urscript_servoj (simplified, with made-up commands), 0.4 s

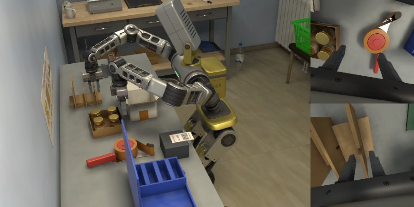R joints 116 36 -124 76 -65 79 -60, 532 -252 78, 0 0 -100, -100 -3 0, 30. L joints 127 44 -104 98 -62 99 -127, 420 200 211, 0 0 -100, 0 100 0, 72. Torso joints 281. Base. Camera 529 1639 1096, -15 -84 -52, -98 21 -6
right: servoj([2.0268, 0.6298, -2.1637, 1.3323, -1.1413, 1.3756, -1.0458])
right: rq_move(184)
left: servoj([2.2195, 0.7684, -1.8177, 1.7114, -1.0871, 1.7201, -2.2201])
left: rq_move(88)
set_torso([0.281])
set_base([0.000, 0.000, 0.0000])

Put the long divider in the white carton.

right: servoj([2.0282, 0.6308, -2.1636, 1.3335, -1.1416, 1.3763, -1.0456])
right: rq_move(254)
set_base([0.000, 0.000, -0.0001])
